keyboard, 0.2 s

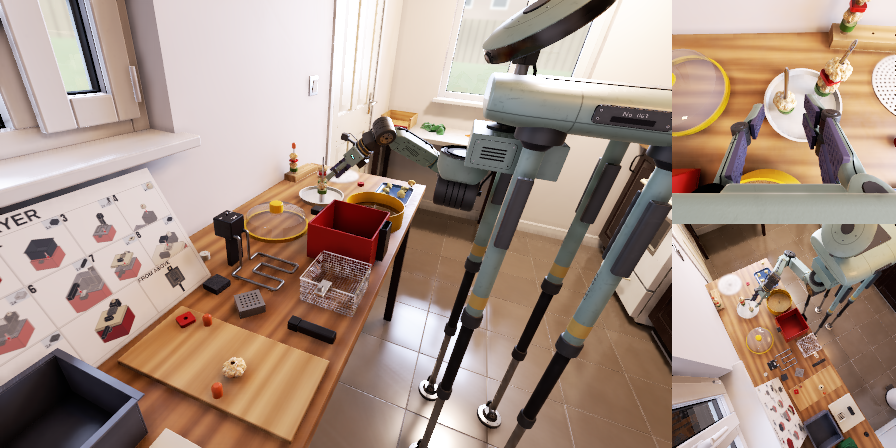R 20 414 1143, -62 73 27, 40 0 92, 50. Base. Camera 546, 3 48 88, 100 -7 0

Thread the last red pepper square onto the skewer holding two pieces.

> d14 r31 s30 q1 l1
